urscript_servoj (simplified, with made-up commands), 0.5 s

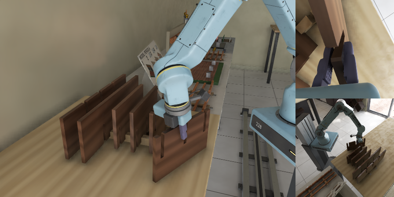R joints -15 40 -8 108 -16 54 -38, 503 54 109, -22 -14 -96, -55 83 0, 18. Torso joints 588. Base. Camera 720 646 482, -18 -90 -39, -98 20 0
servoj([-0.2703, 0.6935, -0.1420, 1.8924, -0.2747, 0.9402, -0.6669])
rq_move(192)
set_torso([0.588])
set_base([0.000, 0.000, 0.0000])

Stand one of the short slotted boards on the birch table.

servoj([-0.2714, 0.6741, -0.1431, 1.8904, -0.2841, 0.9648, -0.6736])
rq_move(253)
set_base([0.000, 0.000, 0.0003])
